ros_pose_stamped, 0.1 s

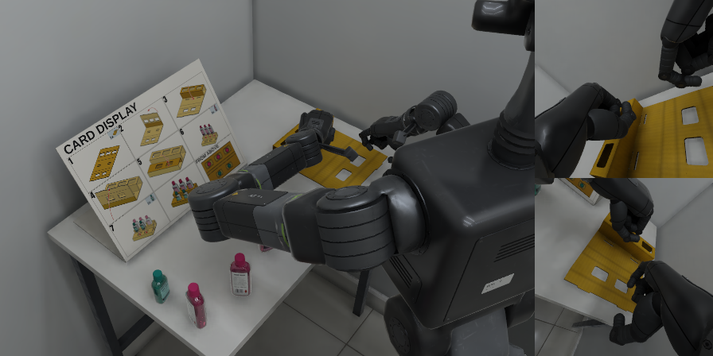R 448 -135 83, -1 -1 -100, 92 40 -1, 30, tips 16 16 107, 16 78 107, 6 44 75, -10 40 66, -21 39 60. L 560 -34 90, 38 -29 -88, -69 55 -48, 0, tips 35 -65 102, 21 -42 63, 6 -41 64, -10 -37 58, -22 -37 55. Base. Camera -409 528 1074, 65 -27 -71, -39 -92 0
right_pose: {position: {x: 0.4479, y: -0.1347, z: 0.0831}, orientation: {x: -0.547, y: -0.837, z: 0.004, w: 0.002}}
right_gripper: {position: 0.0299}
right_thumb: {thumb_x: 0.0161, thumb_y: 0.0160, thumb_z: 0.1069}
right_index: {index_x: 0.0159, index_y: 0.0780, index_z: 0.1072}
right_middle: {middle_x: 0.0061, middle_y: 0.0436, middle_z: 0.0746}
right_ring: {ring_x: -0.0098, ring_y: 0.0402, ring_z: 0.0663}
right_little: {little_x: -0.0214, little_y: 0.0393, little_z: 0.0599}
left_pose: {position: {x: 0.5598, y: -0.0336, z: 0.0897}, orientation: {x: -0.422, y: 0.872, z: -0.221, w: 0.114}}
left_gripper: {position: 0.0000}
left_thumb: {thumb_x: 0.0347, thumb_y: -0.0647, thumb_z: 0.1022}
left_index: {index_x: 0.0207, index_y: -0.0422, index_z: 0.0631}
left_middle: {middle_x: 0.0055, middle_y: -0.0405, middle_z: 0.0640}
left_ring: {ring_x: -0.0099, ring_y: -0.0373, ring_z: 0.0584}
left_little: {little_x: -0.0219, little_y: -0.0371, little_z: 0.0545}
base: {forward: 0.0000, left: 0.0000, turn_left: 0.000}

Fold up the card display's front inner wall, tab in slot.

right_pose: {position: {x: 0.4633, y: -0.1034, z: 0.0498}, orientation: {x: -0.525, y: -0.851, z: 0.001, w: 0.003}}
right_thumb: {thumb_x: 0.0160, thumb_y: 0.0157, thumb_z: 0.1066}
right_index: {index_x: 0.0160, index_y: 0.0782, index_z: 0.1071}
right_middle: {middle_x: 0.0061, middle_y: 0.0436, middle_z: 0.0748}
right_ring: {ring_x: -0.0098, ring_y: 0.0402, ring_z: 0.0666}
right_little: {little_x: -0.0211, little_y: 0.0393, little_z: 0.0601}
left_pose: {position: {x: 0.6040, y: -0.0059, z: 0.0762}, orientation: {x: -0.427, y: 0.870, z: -0.223, w: 0.111}}
left_thumb: {thumb_x: 0.0349, thumb_y: -0.0650, thumb_z: 0.1020}
left_index: {index_x: 0.0207, index_y: -0.0423, index_z: 0.0631}
left_middle: {middle_x: 0.0057, middle_y: -0.0407, middle_z: 0.0638}
left_ring: {ring_x: -0.0099, ring_y: -0.0367, ring_z: 0.0591}
left_little: {little_x: -0.0220, little_y: -0.0373, little_z: 0.0540}
base: {forward: -0.0001, left: 0.0001, turn_left: 0.000}
